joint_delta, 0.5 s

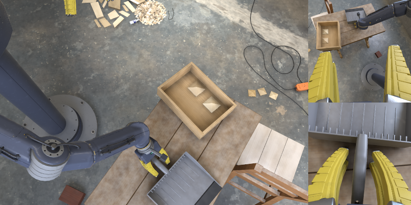R joints 75 12 -122 62 -147 64 88, 768 -167 738, 50 -25 -83, -45 -90 0, 51. L joints 82 49 -42 143 -127 110 24, 436 148 1259, 48 -48 -73, -57 -81 15, 110. Camera 774 -370 1926, -9 38 -92, 96 29 2

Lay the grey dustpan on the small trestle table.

R550518481606482554538540
